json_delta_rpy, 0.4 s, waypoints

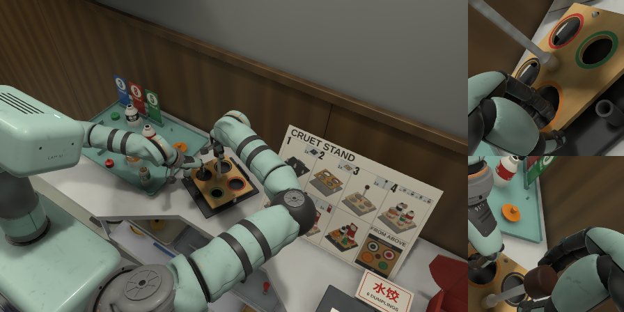R 555 -13 973, 0 -2 -100, 60 80 -1, 39, tips 13 14 104, 18 65 105, 4 65 105. L 513 56 843, 0 0 -100, -91 42 0, 9, tips 13 -29 104, 18 -49 105, 3 -50 104. Base. Camera -34 -464 1765, 56 38 -74, 56 -83 0

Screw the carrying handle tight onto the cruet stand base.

{"right": {"position": {"x": 1.2, "y": 0.2, "z": -0.4}, "rotation": {"roll": 0.8, "pitch": -0.1, "yaw": 50.9}, "grip": 0.49, "thumb": {"thumb_x": 0.1, "thumb_y": -0.3, "thumb_z": 0.0}, "index": {"index_x": 0.0, "index_y": -0.2, "index_z": 0.0}, "middle": {"middle_x": 0.0, "middle_y": 0.1, "middle_z": 0.0}}, "left": {"position": {"x": 0.0, "y": 0.0, "z": 0.5}, "grip": 0.00, "thumb": {"thumb_x": 1.6, "thumb_y": -16.7, "thumb_z": -6.6}, "index": {"index_x": -1.0, "index_y": 12.3, "index_z": -5.0}, "middle": {"middle_x": 0.2, "middle_y": 4.8, "middle_z": -2.3}}, "base": {"forward": 0.0, "left": -0.1, "turn_left": 0.0}}
